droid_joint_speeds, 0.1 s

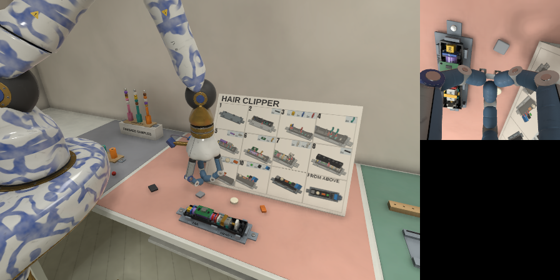R joints 36 38 -10 123 21 19 -45, 328 -263 74, 1 0 -100, 95 -32 1, 6, tips 0 -14 133, 11 8 133, -4 2 130. Torso joints 579. Base. Camera -148 -520 467, 81 40 -44, 44 -90 -2

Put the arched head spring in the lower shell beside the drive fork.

[0.55, 0.26, -0.10, -0.44, -0.03, 0.17, -0.17, 1.00, 0.000, 0.000, 0.000, 0.002, -0.012, -0.007, 0.000, 0.000, 0.000, 0.000, 0.000, 0.000, 0.00]
